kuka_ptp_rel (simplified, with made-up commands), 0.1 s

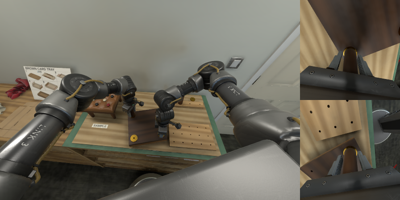R joints 81 24 -113 120 -71 -20 116, 383 -170 105, 0 0 -100, -93 37 0, 47. L joints 87 -14 -130 52 -56 21 -150, 581 -13 105, 0 0 -100, -72 70 0, 47. Torso joints 901. Base. Head -16 49. Camera 125 -21 744, 64 -18 -75, -27 -96 0

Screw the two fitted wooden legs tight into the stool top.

R: PTP_REL {A1 1.96, A2 -0.12, A3 0.13, A4 1.93, A5 -0.59, A6 1.31, A7 2.50}
L: PTP_REL {A1 1.19, A2 0.74, A3 0.78, A4 2.10, A5 -0.32, A6 -0.47, A7 0.28}
L: GRIP(51.7)
